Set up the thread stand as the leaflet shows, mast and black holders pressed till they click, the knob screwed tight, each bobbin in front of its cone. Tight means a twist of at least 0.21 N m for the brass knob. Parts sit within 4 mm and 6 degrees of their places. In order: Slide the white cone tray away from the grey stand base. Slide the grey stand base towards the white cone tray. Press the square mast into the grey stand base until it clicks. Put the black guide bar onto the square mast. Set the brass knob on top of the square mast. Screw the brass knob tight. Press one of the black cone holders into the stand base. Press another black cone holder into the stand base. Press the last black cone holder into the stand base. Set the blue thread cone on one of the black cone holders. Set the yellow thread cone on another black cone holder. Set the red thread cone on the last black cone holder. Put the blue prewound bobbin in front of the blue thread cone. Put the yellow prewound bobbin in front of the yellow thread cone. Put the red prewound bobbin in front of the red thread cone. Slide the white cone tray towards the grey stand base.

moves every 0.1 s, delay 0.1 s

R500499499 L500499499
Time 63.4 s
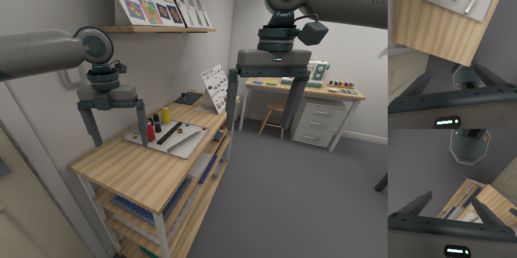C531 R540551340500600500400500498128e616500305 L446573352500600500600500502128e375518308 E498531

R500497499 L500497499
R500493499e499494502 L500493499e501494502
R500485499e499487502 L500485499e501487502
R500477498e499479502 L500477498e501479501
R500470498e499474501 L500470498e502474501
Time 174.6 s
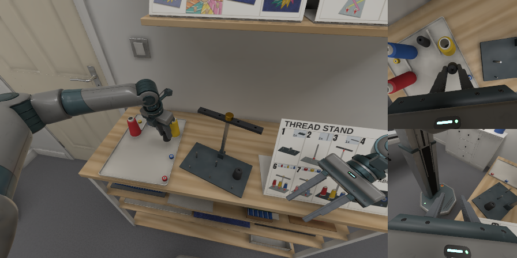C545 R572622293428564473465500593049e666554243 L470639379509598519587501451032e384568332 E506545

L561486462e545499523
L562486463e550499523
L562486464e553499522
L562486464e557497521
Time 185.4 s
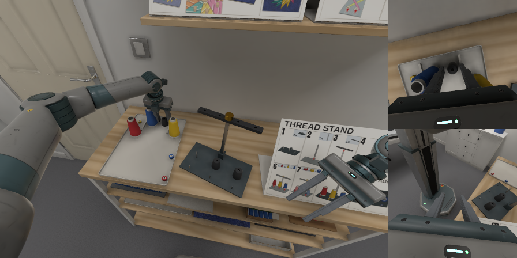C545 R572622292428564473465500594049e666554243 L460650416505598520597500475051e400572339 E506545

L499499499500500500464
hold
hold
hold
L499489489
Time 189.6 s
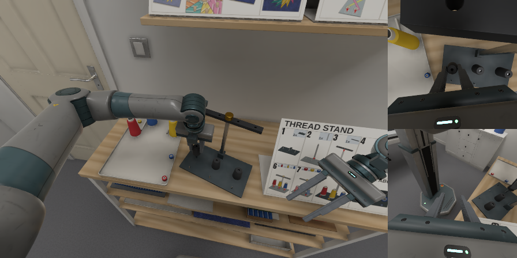C545 R572622293428564473465500594049e666554243 L503639359505598521597500475033e415572345 E506545

hold
hold
L499508499
L499516499
L499522499
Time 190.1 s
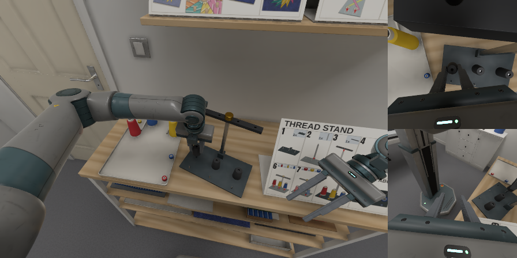C545 R572622293428564473465500594049e666554243 L503641360505598521597500475033e415572345 E506545

L499521500
L499521500
L499519500
L499517500
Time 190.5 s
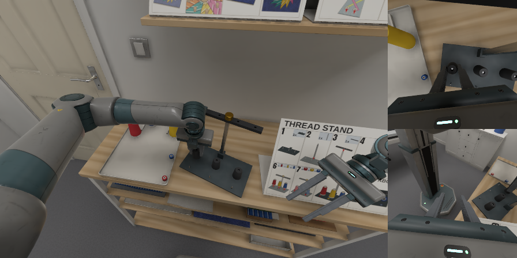C545 R572622293428564473465500594049e666554244 L503646360505598521597500475033e415576344 E506545

L499512500
L499508500
hold
L499505500
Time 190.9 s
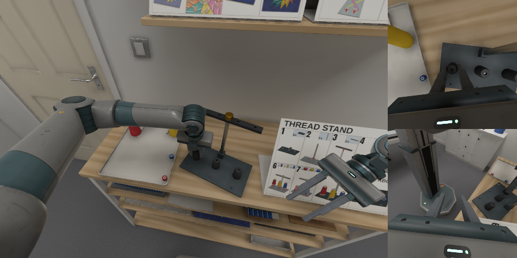C545 R572622293428564473465500594049e666554244 L503648360505598521597500475033e415578344 E506545

L499502499
L499500499
L499498499
hold
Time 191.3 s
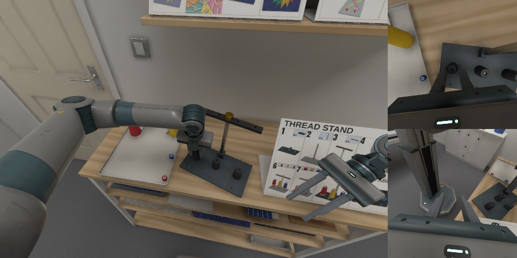C545 R572622293428564473465500594049e666554244 L503648360505598521597500475033e415578344 E506545

hold
hold
hold
L499498499500500500515
hold
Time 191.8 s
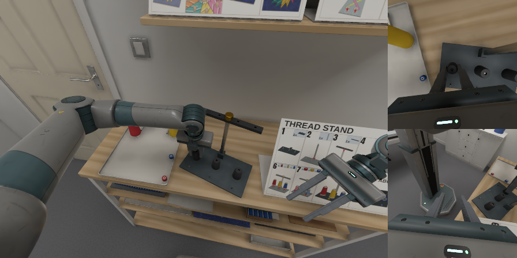C545 R572622293428564473465500594049e666554243 L503648359505598521597500475034e415578343 E506545

hold
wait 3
L499485499
L497471500
L488460506e488475502
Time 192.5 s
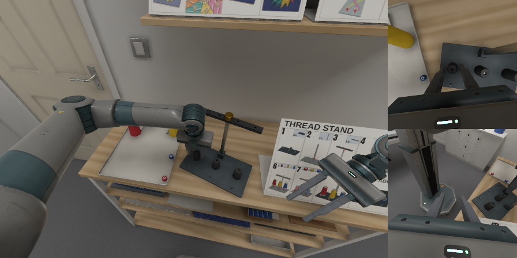C545 R572622293428564473465500594049e666554243 L503647359505598521597500475048e415577343 E506545

L475458513e477471499
L460466521e463474493
L448475527
L441484531
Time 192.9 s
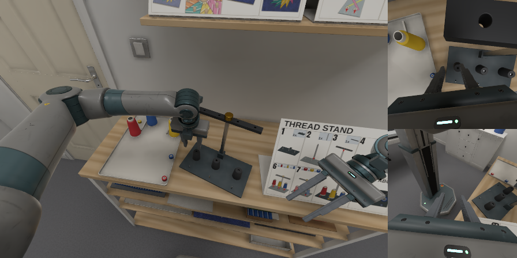C545 R572622293428564473465500594049e665554243 L499636362505598521597500475048e408569343 E506545

L439488534
L440490536
L442490539500500500504
L445490543
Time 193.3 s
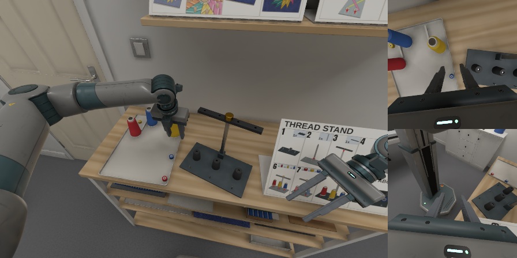C545 R572622293428564473465500594049e666554243 L479631374505598520597500475048e393565338 E506545

L447489547500500500503e477489488
L451489550
L454489553501499500504
L457490555
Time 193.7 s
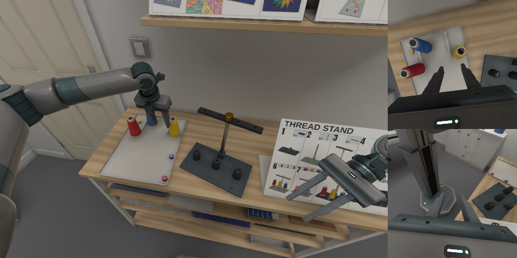C545 R572622293428564473465500594049e666554243 L462628389505598520597500475055e384562333 E506545

L460490556
L466491552
L472492546501500500503
L479493535
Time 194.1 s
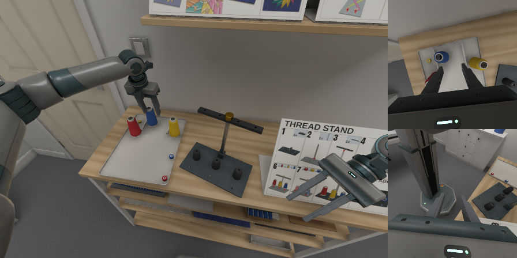C545 R572622293428564473465500594049e666554243 L449625406506598520597499475059e384560333 E506545

L486495524
L492499513
L496503506
L499505502
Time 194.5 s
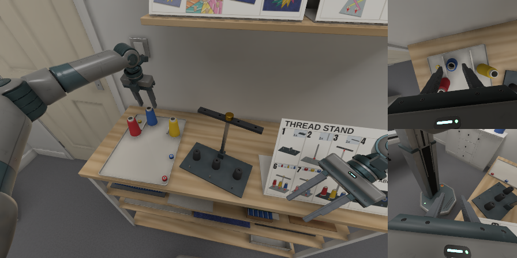C545 R572622292428564473465500594049e666554243 L444623416506598520597499475062e387560335 E506545

L500505500
L500503499
Le503498502
hold
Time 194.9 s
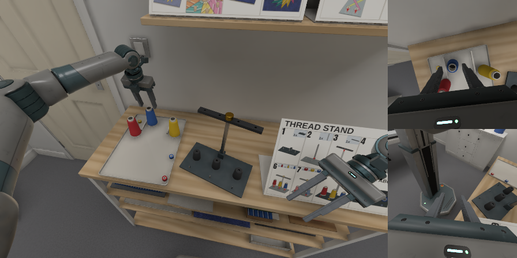C545 R572622292428564473465500594049e666554243 L443625417505598520597500475062e388561335 E506545

L499499499500500500500
hold
hold
L499509499
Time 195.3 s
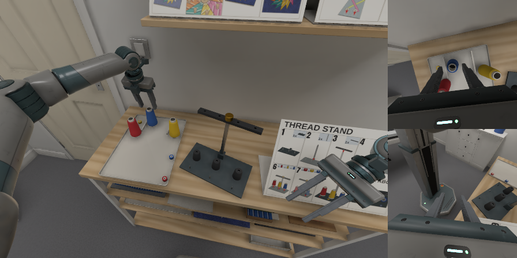C545 R572622292428564473465500594049e666554243 L443626417505598520597500475062e388561335 E506545

L499520499
L498530499
L498532499
L499527499
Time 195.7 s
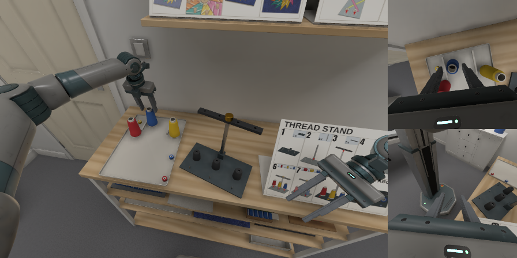C545 R572622292428564473465500594049e666554243 L443632417505598520597500475062e388563335 E506545

L499518499
L500510499
hold
hold
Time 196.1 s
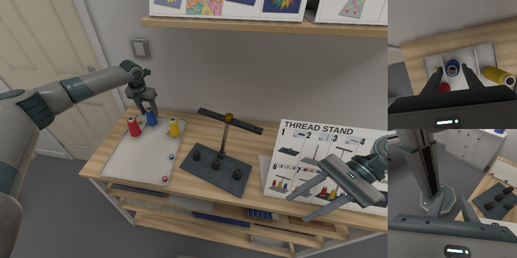C545 R572622292428564473465500594049e666554243 L443639417505598520597500475062e388567335 E506545

L499500499500500500460
L499499499500500500460
L499499499500500500460
L499499499500500500490
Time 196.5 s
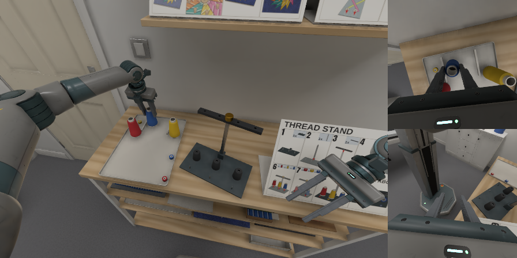C545 R572622292428564473465500594049e666554243 L443639417505598520597500475044e388567335 E506545

L499499499500500500490
L499499499500500500490
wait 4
L501486496
L503473491
L511464477e491480498
L519464462e487481495
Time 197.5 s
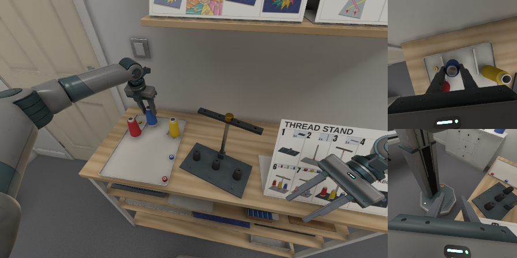C545 R572622292428564473465500594049e666554243 L444634415505598520597500475044e388566334 E506545

L526472448
L530480441
L535487440
L540491442
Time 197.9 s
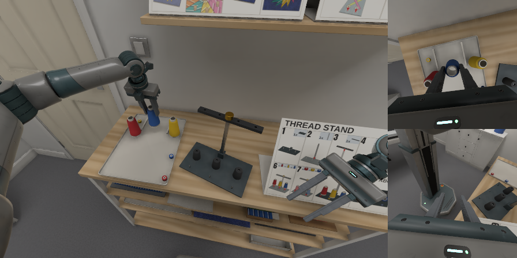C545 R572621292428564473465500594049e666554243 L452624400505598521597500475044e383560332 E506545

L546493445
L550493449
L554493452e527498516
L556493455e534497519
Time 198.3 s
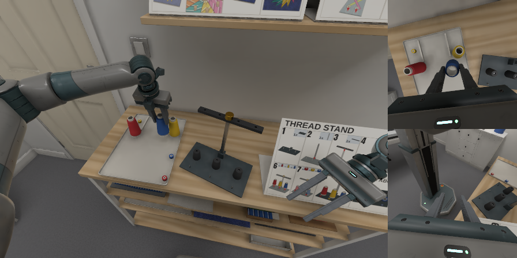C545 R572621293428564473465500593049e666554243 L466622383505598521597500475044e385560333 E506545

L558492457e540495521
L558492459
L559492462
L560492463
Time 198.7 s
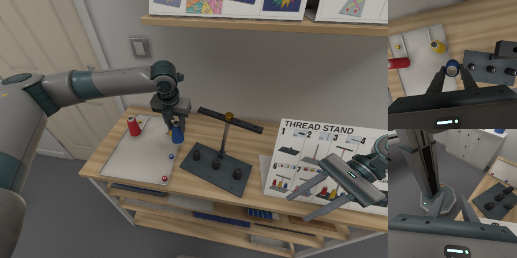C545 R572622293428564473465500593049e666554243 L485620370505598520597500475044e396559340 E506545

L561492464
L561492464
L561492464
L561492464
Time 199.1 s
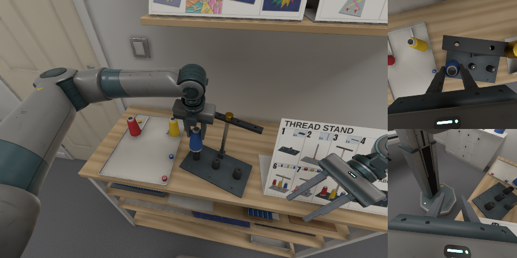C545 R572622293428564473465500593049e666554243 L505618359505598520597500475044e414558346 E506545

L561492464e568496508
L560493464e567494505
L560494464
L559496465
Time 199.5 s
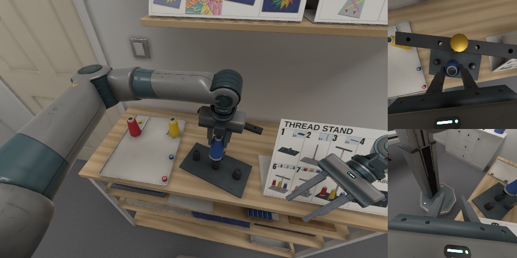C545 R572622293428564473465500593049e666554243 L524617347505598520597500475044e435557349 E506545

L554500468
L545506473
L529511482
L515513490
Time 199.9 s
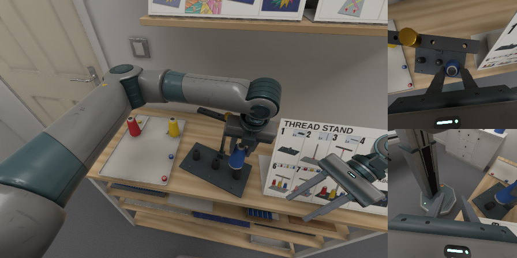C545 R571622293428564473465500594049e665554244 L541617338505598520597500475044e455557348 E506545

L505512496
L500510498
L499507498
L500504499
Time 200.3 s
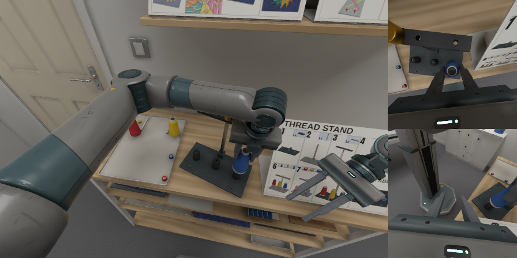C545 R571622293428564473465500594049e665554244 L544621336505598520597500475044e459560347 E506545

L500502499
hold
hold
hold
L499510499
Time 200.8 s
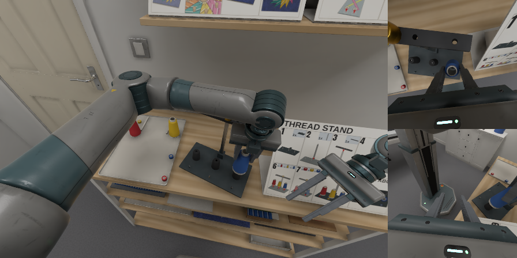C545 R571622293428564473465500594049e665554244 L544622336505598520597500475044e459561347 E506545

L499522499
L499533499
L499536499
L499530499e499517498
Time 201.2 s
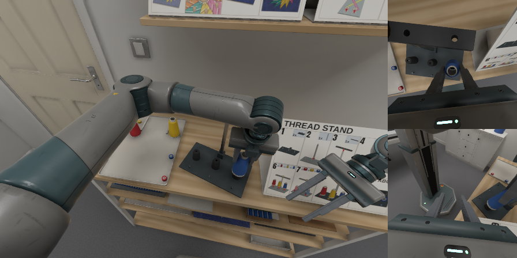C545 R571622293428564473465500594049e665554244 L544628336505598520597500475044e459564347 E506545

L499522498
hold
L499505499501500500516
hold
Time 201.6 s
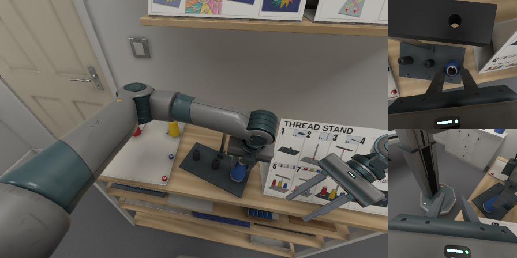C545 R571622293428564473465500594049e665554244 L544637336505598520597500475044e459569346 E506545

hold
hold
hold
hold
L499485499
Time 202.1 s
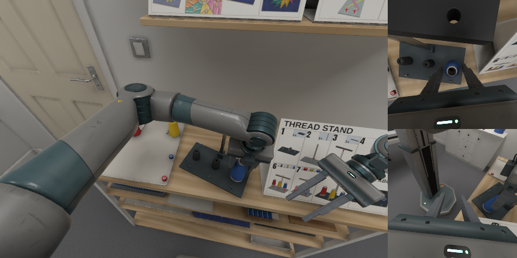C545 R571622293428564473465500594049e665554244 L544637336505598521597500475060e459569346 E506545

L498469499
L495452501
L488444504
L473452512
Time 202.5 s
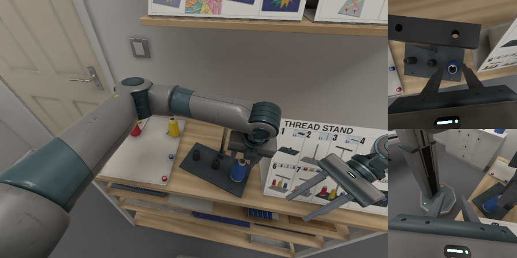C545 R571622293428564473465500594049e665554244 L544628337505598521597500475060e459565347 E506545

L456467521
L443485528e441491505
Re500500501 L437496532e432495503
L436502533
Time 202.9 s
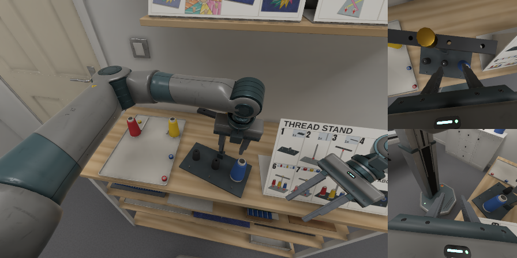C545 R571622293428564473465500594049e665554244 L531618344505598521597500475060e447559349 E506545

L436505534
L438504537
L440505539
L443505543
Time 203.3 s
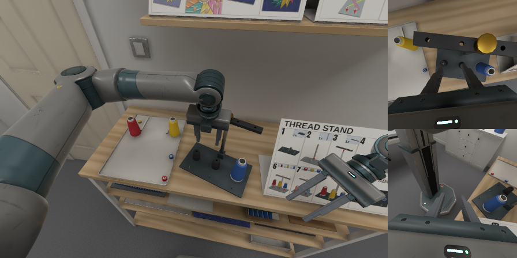C545 R572622293428564473465500594049e666554243 L511619355506598521597500475060e425558348 E506545

L445505546
L448505550
L450505552
L453505554500500500500e472499490
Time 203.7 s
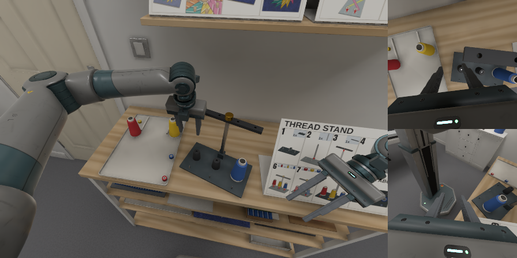C545 R572622293428564473465500594049e666554243 L494621370505598520597500475060e408559344 E506545

L456505555
L461504552
L467503546
L476502535
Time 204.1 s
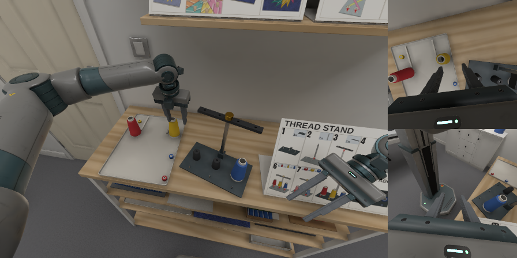C545 R572621293428564473465500594049e666554243 L481622388505598519597500475060e399559341 E506545

L483502524
L490503513
L495504506
L497505501
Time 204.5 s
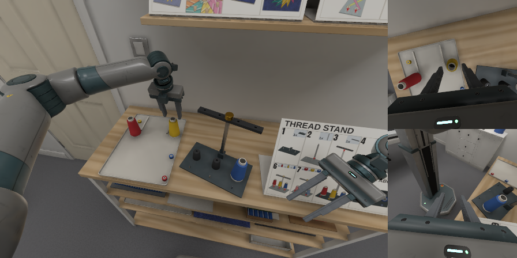C545 R572621292428564473465500594049e666554243 L475623396505598520597500475060e398560340 E506545

L499504500
L499503499
hold
hold
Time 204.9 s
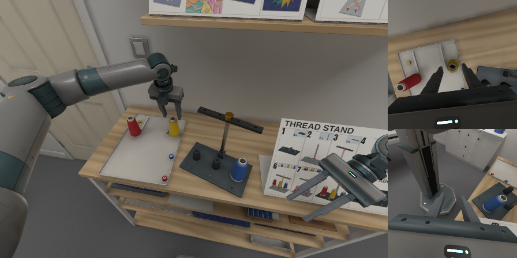C545 R572621292428564473465500594049e666554243 L475625396505598520597500475060e398561340 E506545

hold
L499510499
L499521499
L498530499
L498531499e504515500
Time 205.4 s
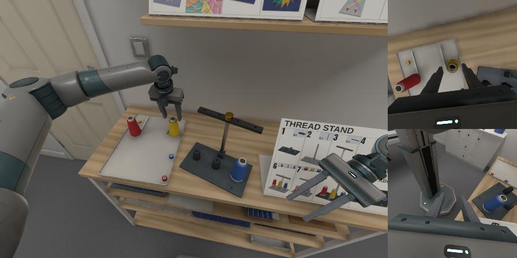C545 R572621293428564473465500594049e666554243 L475628396505598520597500475060e398562340 E506545

L499526499
L499519499
hold
hold
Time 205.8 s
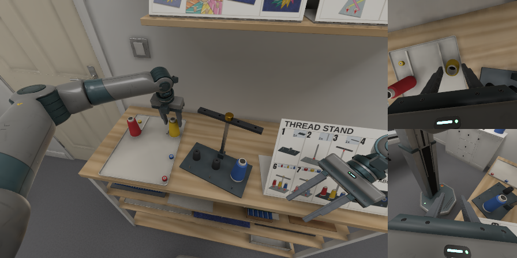C545 R572622292428564473465500594049e666554243 L475637396505598520597500475060e398567340 E506545

hold
L499500499500500500460
L499499499500500500460
L499499499500500500460
hold
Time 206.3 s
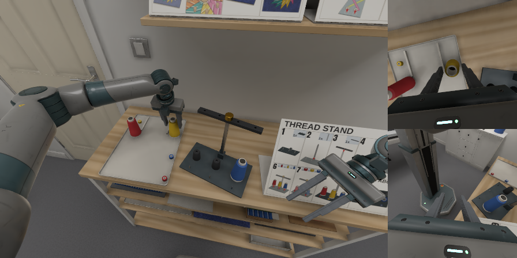C545 R572622292428564473465500594049e666554243 L475639396505598520597500475060e398568340 E506545

hold
L499499499500500500460
L499499499500500500490
L499499499500500500490
L499499499500500500490
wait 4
L499486499
L500472497
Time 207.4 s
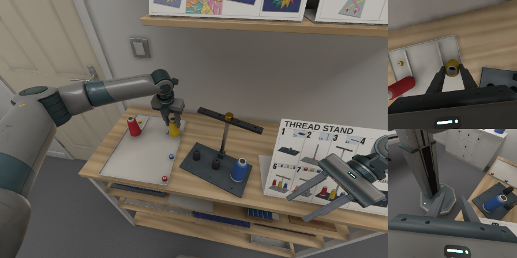C545 R572622292428564473465500594049e666554243 L475639396505598520597500475045e398568340 E506545

L505456489
L511450478
L520457463e504476504
L526469452e509484505
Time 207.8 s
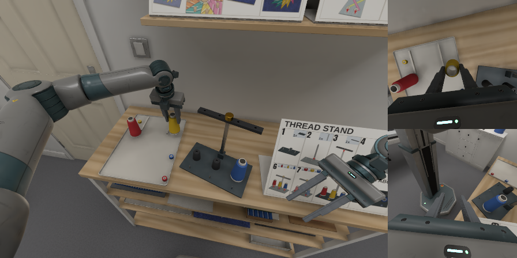C545 R572622292428564473465500594049e666554243 L477628394505598520597500475045e398563340 E506545

L531483444e513491506
L534492442e517498507
L537498442e523501509
L540500443
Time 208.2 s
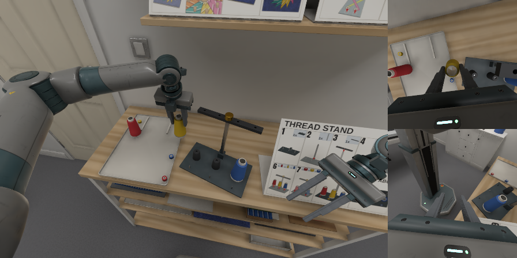C545 R572622293428564473465500594049e666554243 L486620378505598521597501475045e400558342 E506545

L544500446
L549500450
L553500456
L555500462
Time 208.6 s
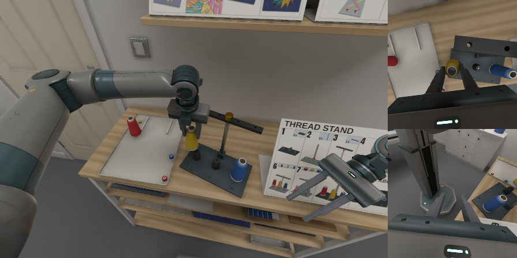C545 R572622293428564473465500593049e666554243 L500620361505598521597500475045e412559345 E506545

L552500470
L547500477
L536499484
L525499489e527499502
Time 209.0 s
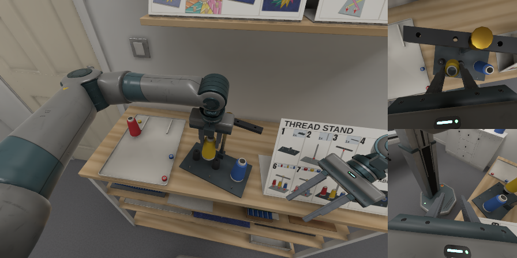C545 R572622293428564473465500594049e665554243 L517621350505598520597501475045e430560349 E506545

L513501494e515499501
L505503497
L501505498
L500504499
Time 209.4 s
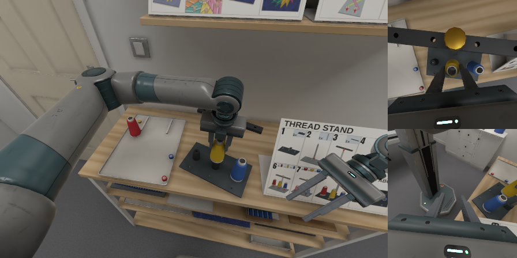C545 R571621293428564473465500594049e665554243 L523621348505598520597500475045e437559349 E506545

hold
hold
hold
hold
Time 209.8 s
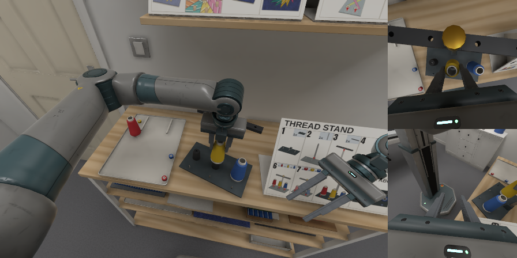C545 R572621293428564473465500594049e665554243 L524622348505598520597500475045e437560349 E506545

L498507499
L498516499
L499525499
L499528499
L499528499
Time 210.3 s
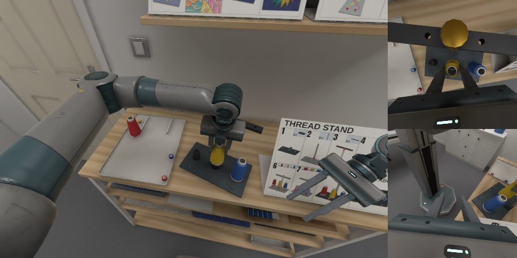C545 R572621293428564473465500594049e666554243 L524626348505598520597500475045e437563349 E506545

L499525499
L499519499
L499513499
L499507499
